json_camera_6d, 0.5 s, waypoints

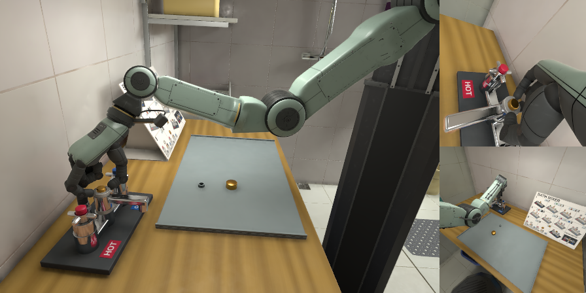R -268 104 614, -7 91 40, -72 24 -65, 16, tips 22 32 128, 23 81 130, 8 53 80, -13 50 71. Base. Camera 456, 5 -91 -41
{"arm": {"position": [-0.268, 0.104, 0.614], "rotation": [0.688, 0.335, -0.644, -0.723, 0.236, -0.650], "gripper": 0.016, "thumb": [0.022, 0.032, 0.128], "index": [0.023, 0.081, 0.130], "middle": [0.008, 0.053, 0.080], "ring": [-0.013, 0.050, 0.071]}, "base": [0.000, 0.000, 0.000]}

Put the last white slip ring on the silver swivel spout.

{"arm": {"position": [-0.267, 0.105, 0.615], "rotation": [0.687, 0.341, -0.641, -0.722, 0.230, -0.652], "gripper": 0.018, "thumb": [0.022, 0.030, 0.128], "index": [0.023, 0.083, 0.130], "middle": [0.008, 0.053, 0.080], "ring": [-0.013, 0.050, 0.070]}, "base": [0.000, 0.000, 0.000]}
